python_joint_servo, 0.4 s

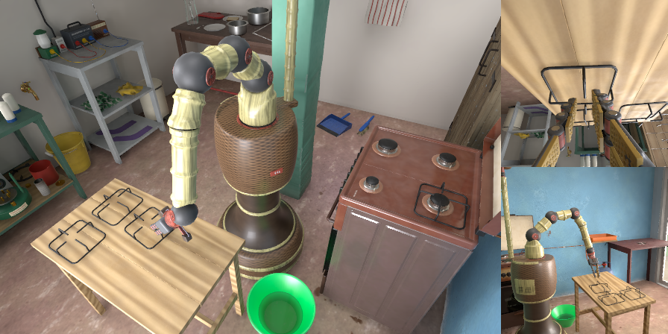R joints 51 49 23 90 119 -49 -24, 225 -528 732, -60 -31 -73, 46 -89 0, 24. Torso joints 206. Base. Camera 1055 -500 1658, -69 30 -66, 44 90 -4
arm.servo_j([0.884, 0.852, 0.396, 1.563, 2.080, -0.864, -0.427])
arm.gripper.move(0.024)
torso.move(0.206)
base.move(0.000, 0.000, 0.000)

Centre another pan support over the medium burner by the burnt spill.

arm.servo_j([0.909, 0.921, 0.413, 1.514, 2.031, -0.840, -0.388])
